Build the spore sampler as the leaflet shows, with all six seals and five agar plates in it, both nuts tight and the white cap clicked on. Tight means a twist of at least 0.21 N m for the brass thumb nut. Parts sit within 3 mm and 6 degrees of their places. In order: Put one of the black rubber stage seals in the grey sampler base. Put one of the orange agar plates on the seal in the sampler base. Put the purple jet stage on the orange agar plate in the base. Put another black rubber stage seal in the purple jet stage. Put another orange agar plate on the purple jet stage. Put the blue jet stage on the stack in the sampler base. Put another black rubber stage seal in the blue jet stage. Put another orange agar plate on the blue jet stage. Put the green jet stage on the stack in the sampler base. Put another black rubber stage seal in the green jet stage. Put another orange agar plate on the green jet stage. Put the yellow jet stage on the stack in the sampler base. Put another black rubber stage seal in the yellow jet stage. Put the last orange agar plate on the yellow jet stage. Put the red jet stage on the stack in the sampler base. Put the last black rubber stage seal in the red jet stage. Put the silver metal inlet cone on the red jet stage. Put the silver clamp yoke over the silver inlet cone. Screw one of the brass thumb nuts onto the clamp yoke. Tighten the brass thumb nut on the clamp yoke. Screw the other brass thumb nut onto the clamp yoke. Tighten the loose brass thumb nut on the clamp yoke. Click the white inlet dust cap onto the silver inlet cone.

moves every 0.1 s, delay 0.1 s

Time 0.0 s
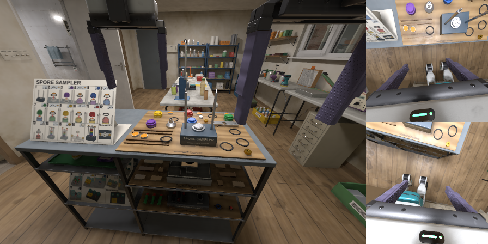C529 R536524293500600500600500502128e593480250 L465519331500600501600500502128e438482267 E500529

hold
L499496496
L497490490e492496495
L493490479500499500500e477492488
L488496468500498500500e461489480
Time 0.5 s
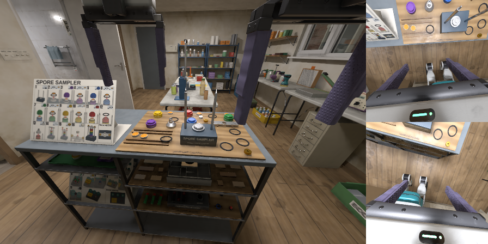C529 R536524293500600500600500502128e593480250 L464517328500600501600500502128e436481266 E500529

L485506462e450493479
L485517460500499500500e447498478
L485527462499498500500e452502478
L485532463e455509483
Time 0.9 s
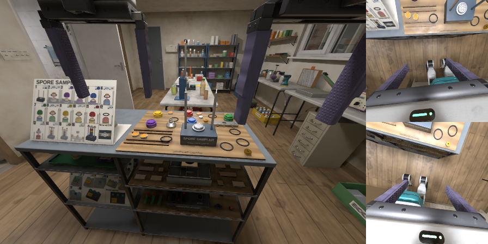C529 R536524293500600500600500502128e593480250 L458521311500600501600500505128e416478256 E500529

L485535465499498500500e457514487
L486537466e459519491
L487538467498499500500e463521493
L486538469498499500500e466524495
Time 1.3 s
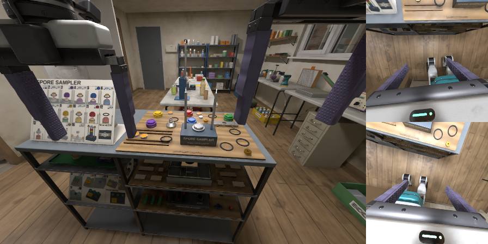C529 R536524293500600500600500502128e593480250 L452537295500600501600500507128e397483249 E500529

L488538472499499500500
L490538475e474523497
L492532483e481521502
L496523492
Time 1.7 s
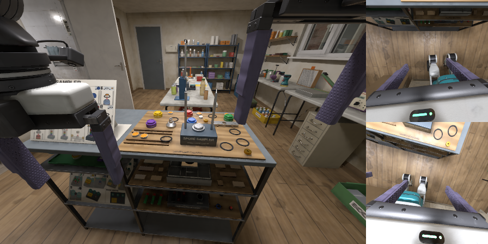C529 R536524293500600500600500502128e593480250 L447554284500600501600500509128e383493246 E500529

L499513497
L500505499
hold
hold
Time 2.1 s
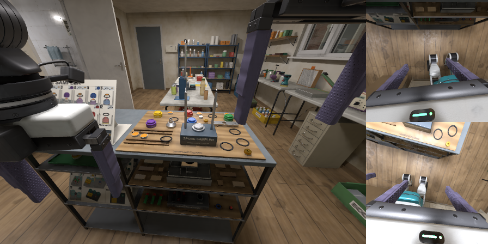C529 R536524293500600500600500502128e593480250 L447559282500600500600500509128e380497247 E500529

hold
R500498500 L500498500
R500494500e500493500 L500494500e500494500
R500488500e501486500 L500488500e499487500
R500482500e501481500 L500482500e499481500
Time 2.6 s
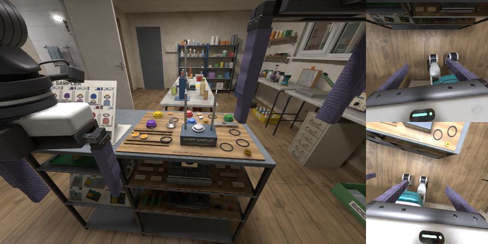C529 R536523293500600500600500502128e593481249 L447559282500600500600500509128e380498247 E500529

R500478500e500479500 L500477500e500479500
R500473500e498478500 L500473500e501478499
R500475500e498479500 L500476500e501479499
R500480500e500480500 L500480500e500480500
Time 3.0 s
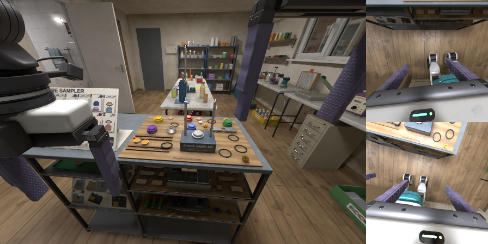C529 R536522293500600500600500502128e592481250 L446557282500600500600500509128e380498247 E500529

R500481500e501480500 L500481500e500480500
R500480500e500480500 L501480500e500480500
R500481500e500481500 L500481500e500481500
R500481500e500481500 L500481501e500481500
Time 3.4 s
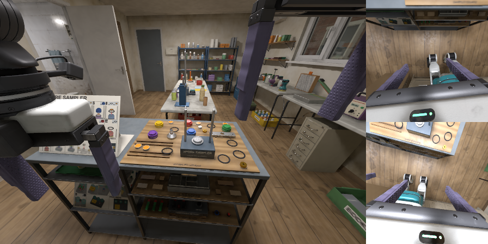C529 R536522293500600500600500502128e592481250 L447557282500600500600500509128e381498247 E500529

R500481500e500481500 L500480501e500481500
R500481500e500481500 L500480500e500481500
R500481500e500481500 L500482500e499481500
R500481500e500481500 L500482500e499481500
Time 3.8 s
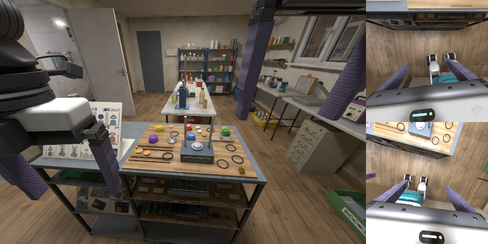C529 R536522293500600500600500502128e592481250 L447557282500600500600500509128e381498247 E500529

R500482500e501481500 L500482500e499481500
R500481500e500480500 L500481500e500480500
R500482500e501480500 L500482500e499480500
R500487500e502481500 L500486500e499482500
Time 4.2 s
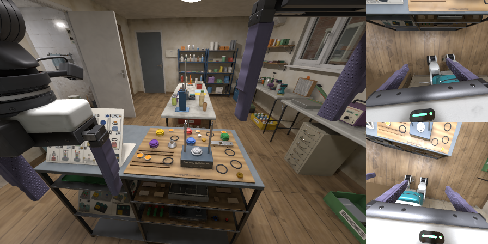C529 R536522293500600500600500502128e592480250 L446557282500600500600500509128e381497247 E500529

R500493500e502489500 L500493500e499489500
R500498500
hold
hold
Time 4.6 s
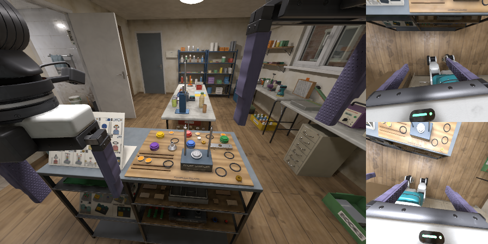C529 R536524293500600500600500502128e593480250 L446559282500600500600500509128e380497247 E500529

hold
hold
B503500502
B512500508
B525500517
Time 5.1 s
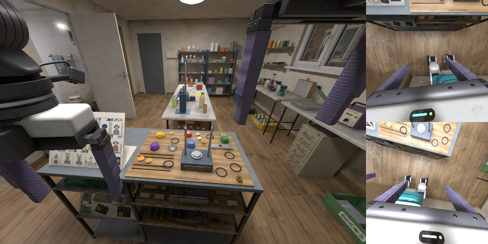C529 R536524293500600500600500502128e593480249 L447559283500600500600500509128e380497247 E500529

B538501525
B549502532
L499501501 B556502537
R499500501 B559502540
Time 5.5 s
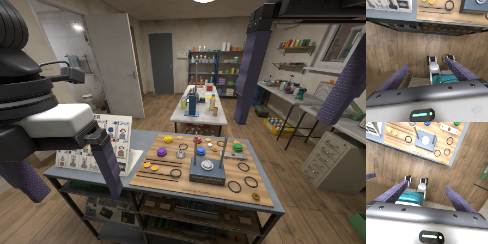C529 R536524293500600500600500502128e593480245 L446559282500600500600500509128e381497246 E500529

B560502540
B559502539
B554502536
B545502531
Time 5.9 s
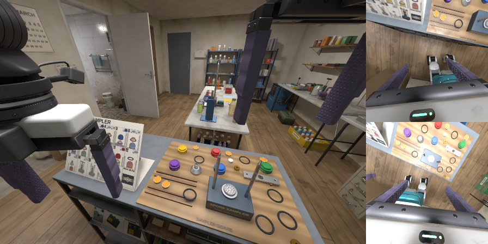C529 R536524293500600500600500502128e593480245 L446559282500600500600500509128e381497245 E500529

B535501524
B523500516
L501499499 B510500507
hold
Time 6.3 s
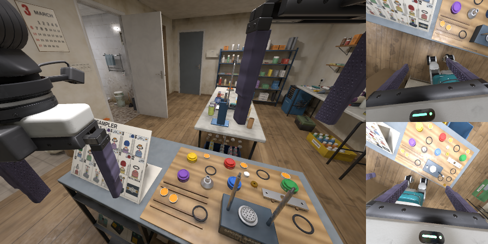C529 R536524293500600500600500502128e593480248 L446559282500600500600500509128e380497246 E500529

hold
hold
hold
hold
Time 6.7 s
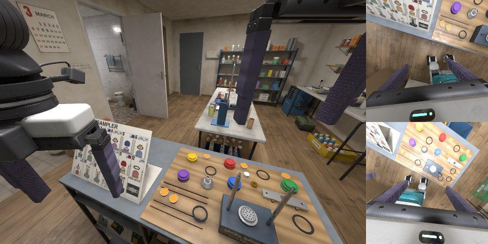C529 R536524293500600500600500502128e593480250 L447559282500600500600500509128e380497247 E500529

hold
E500501
E497514
E492541
E487573
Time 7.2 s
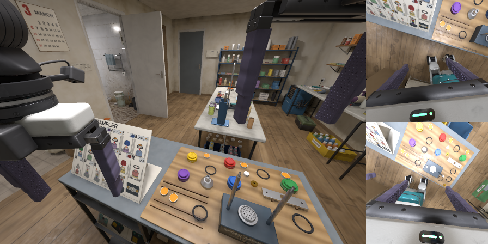C530 R536523293500600500600500502128e593480250 L446559282500600500600500509128e380497247 E500530

E483595
E482599
E485582
E490551
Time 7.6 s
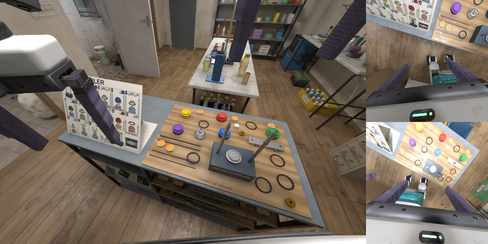C550 R531515299500600500600500508128e591471259 L443551283500600500599500515128e379488244 E496550

hold
hold
hold
hold
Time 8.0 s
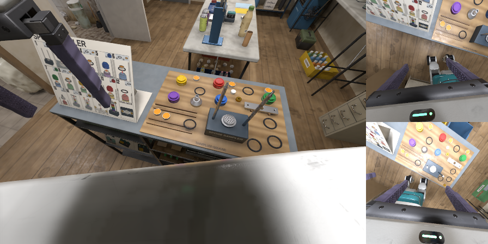C560 R529512302500600500599500511128e590468265 L441547284500600500598500518128e379485243 E494560

hold
hold
R503493503500502500500
R507487508500504500500
R514492517500509500500
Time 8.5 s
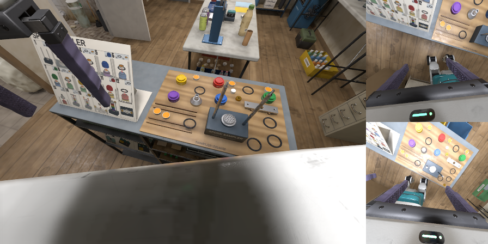C560 R530510304500600500600500509128e590468265 L441547284500600500598500518128e379485243 E494560

R522503526500515500500
R528515533500519500500e508507505
R530524536500520500460
R528530534500521500460
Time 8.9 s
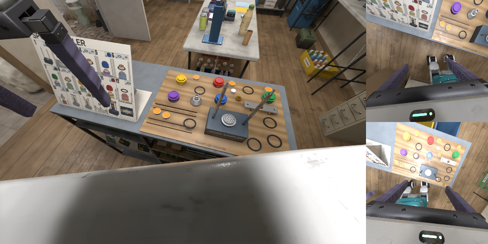C560 R540513316500600499599500486128e591470267 L441547284500600500598500518128e379485243 E494560

R526535532500522499460e515518514
R525538529501521499500e515519513
R523541528501520500500e513518510
R521543525501520500461e514522513
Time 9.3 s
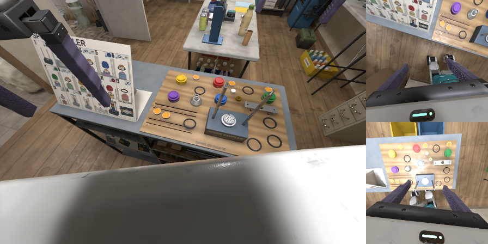C560 R551529330500600499589500454098e597477273 L441547284500600500598500518128e379485243 E494560

R520544524501520500500
R519544524501520500500e511523513
R519545523500519500500e510526514
R519545522500519500500e510529515
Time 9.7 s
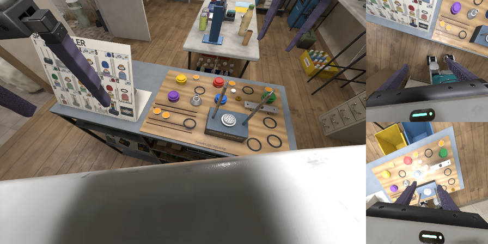C560 R560549341500600500571500429070e602487279 L441547284500600500598500518128e379485243 E494560

R519545522501520500500e508527514
R518546522501520500500e506527513
R518546522501519500500e503524512
R518546522501519499500e500521512
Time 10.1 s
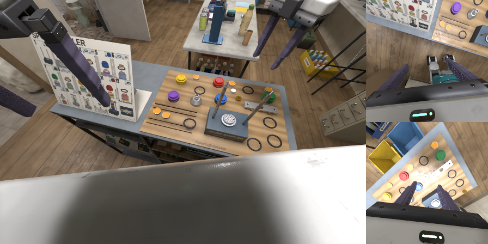C560 R568569351500600499546499411070e606499285 L441547284500600500598500518128e379485243 E494560

R518546522501520499500e500525512
R517547521501520500500
R517547521501520500500
R516545520501519500500
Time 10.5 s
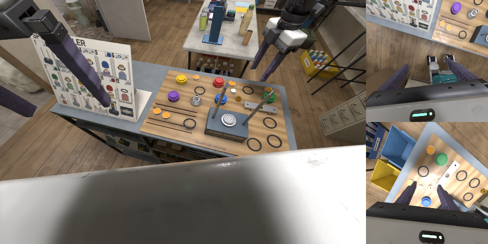C560 R576590360500600499517499401070e605510291 L441547284500600500598500518128e379485243 E494560

R514541518501517500500
R509531512501511500500
R504521507501506500500
R501510503
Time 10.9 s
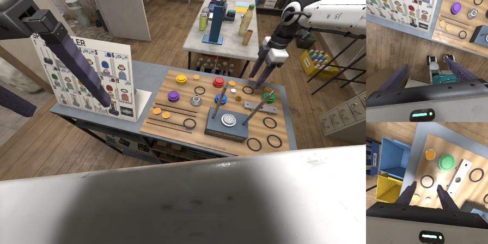C560 R581607366500600499495499400070e601519296 L441547284500600500598500518128e379485243 E494560

hold
hold
hold
R500500500
hold
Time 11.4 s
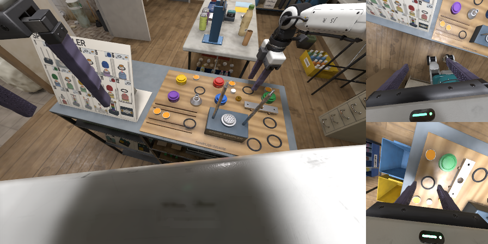C560 R581608367500600500494500400070e601521297 L441547284500600500598500518128e379485243 E494560

hold
R500507499
R499514498
R499520497
R499521497
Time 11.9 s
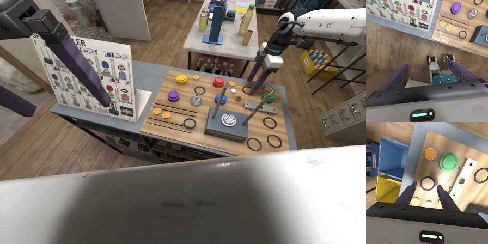C560 R581612366500600500494500400070e601522297 L441547284500600500598500518128e379485243 E494560

R499517498
R499510500
R500505501
hold
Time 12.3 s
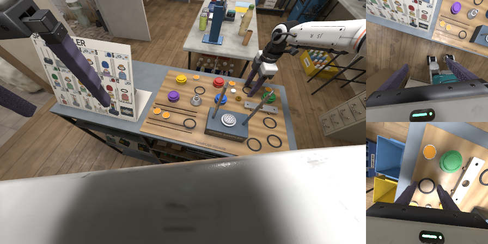C560 R581619366500600500494500400070e600525298 L441547284500600500598500518128e379485243 E494560

hold
R500501500500500500461
hold
hold
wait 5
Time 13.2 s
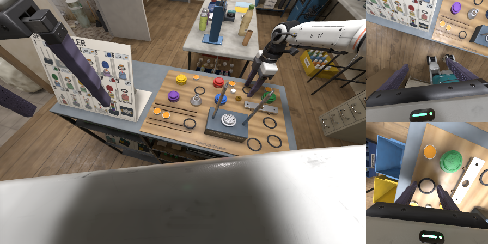C560 R581619366500600500494500400060e600525298 L441547284500600500598500518128e379485243 E494560

hold
hold
hold
hold
R497493496
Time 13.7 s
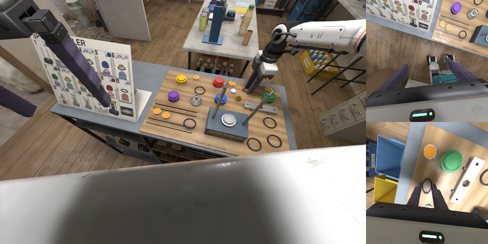C560 R581619366500600500494500400033e600525298 L441547284500600500598500518128e379485243 E494560

R493484491
R487475482
R480470473e517484484
R477468469
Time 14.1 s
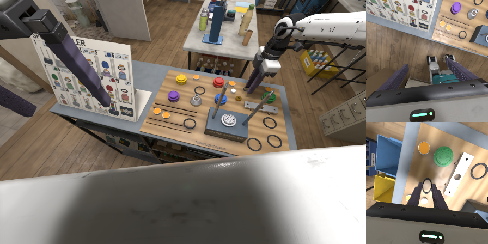C560 R577611360500600500494500400033e604521295 L441547284500600500598500518128e379485243 E494560

R475468468
R474469466
R473470466
R472471466
